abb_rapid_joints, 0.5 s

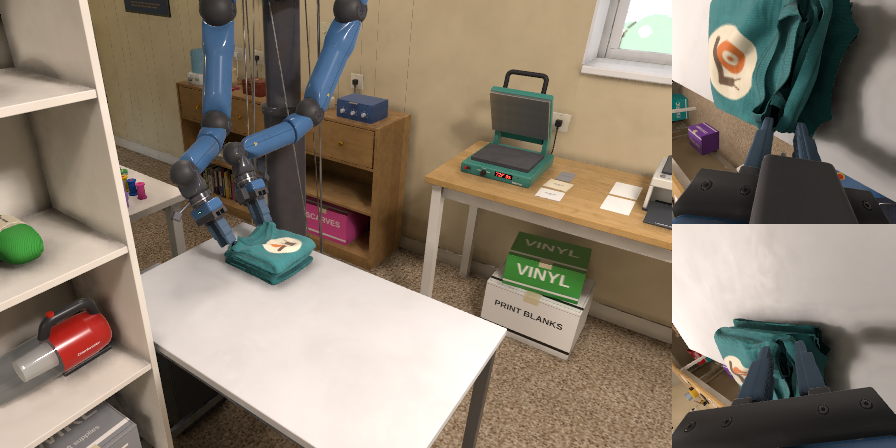R joints 15 14 76 33 -78 -155, 577 -227 82, 33 47 -82, -59 -57 -57, 28. L joints -55 24 60 -36 -84 11, 472 -117 82, 48 32 -81, -59 -57 -57, 28. Torso joints 786. Base. Camera 1889 -149 823, -87 16 -47, 17 99 2
T_ROB_R: MoveAbsJ [15.3,13.6,75.6,33.5,-77.9,-155.2], vmax, fine, tool0;
T_ROB_R: g_MoveTo 28.2;
T_ROB_L: MoveAbsJ [-54.9,24.3,59.5,-35.6,-84.3,11.0], vmax, fine, tool0;
T_ROB_L: g_MoveTo 27.8;
Set_torso [786.1];
Set_base [0.0,0.0,0.0];

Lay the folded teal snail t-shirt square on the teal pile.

T_ROB_R: MoveAbsJ [14.1,14.3,81.7,27.1,-86.2,-149.4], vmax, fine, tool0;
T_ROB_L: MoveAbsJ [-53.6,22.6,69.3,-29.0,-89.4,5.9], vmax, fine, tool0;
Set_base [-0.2,-0.1,0.0];
